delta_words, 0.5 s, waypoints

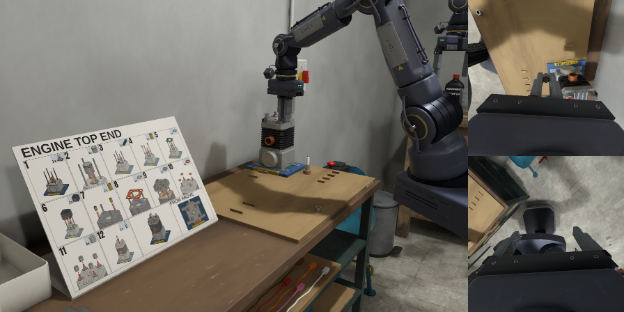R 726 88 1335, 0 100 0, 96 0 29, 110. L 161 223 1243, 0 100 -1, -67 0 74, 13. Base. Camera 1298, 0 27 96, 100 0 0

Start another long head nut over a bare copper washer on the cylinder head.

R right 0 tipaway 0 L right 5 up 19 away 88 ccw 38 close 13 B500500499
